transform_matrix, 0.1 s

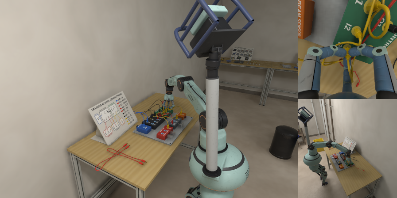R 487 -473 888, 0 1 -100, 100 -7 0, 7, tips 0 -11 132, 11 6 132, -11 6 132. Base. Camera -208 976 1661, 49 -78 -39, -85 -53 0
matrix: 0.072 0.997 0.003 0.487 0.997 -0.072 0.007 -0.473 0.007 0.003 -1.000 0.888; gripper: 0.007; thumb: 0.000 -0.011 0.132; index: 0.011 0.006 0.132; middle: -0.011 0.006 0.132
base: 0.000 0.000 0.000

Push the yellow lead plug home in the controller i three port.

matrix: 0.072 0.997 0.003 0.487 0.997 -0.072 0.007 -0.474 0.007 0.003 -1.000 0.882; gripper: 0.000; thumb: 0.000 0.000 0.124; index: -0.005 -0.002 0.120; middle: 0.005 -0.003 0.120
